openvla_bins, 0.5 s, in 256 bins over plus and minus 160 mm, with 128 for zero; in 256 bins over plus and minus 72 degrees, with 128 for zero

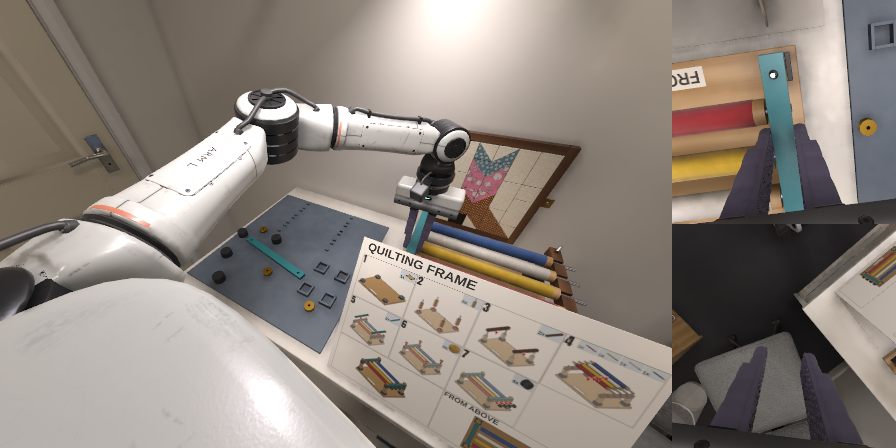R 437 256 51, 0 76 65, -21 -63 75, 34. L 195 50 564, 0 76 65, -87 -31 37, 21. Base. Head 40 40. Camera 552, 0 -77 -64

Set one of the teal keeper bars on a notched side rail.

128 128 128 128 128 128 68 128 129 129 128 128 128 63 128 128 128 128 128
